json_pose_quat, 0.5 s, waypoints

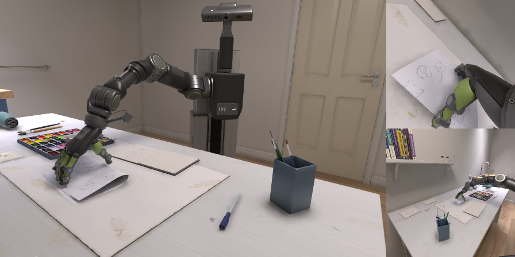R 529 -538 23, -10 10 -99, 66 -74 -14, 83, tips 16 -17 107, 25 115 100, 7 117 105, -11 117 100, -32 110 81. Camera 1197 -370 317, -95 18 -25, 18 98 2
{"arm": {"position": [0.529, -0.538, 0.023], "rotation": [0.066, -0.931, -0.357, 0.026], "gripper": 0.083, "thumb": [0.016, -0.017, 0.107], "index": [0.025, 0.115, 0.100], "middle": [0.007, 0.117, 0.105], "ring": [-0.011, 0.117, 0.100], "little": [-0.032, 0.110, 0.081]}}

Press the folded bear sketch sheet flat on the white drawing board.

{"arm": {"position": [0.530, -0.537, 0.017], "middle": [0.007, 0.117, 0.106]}}
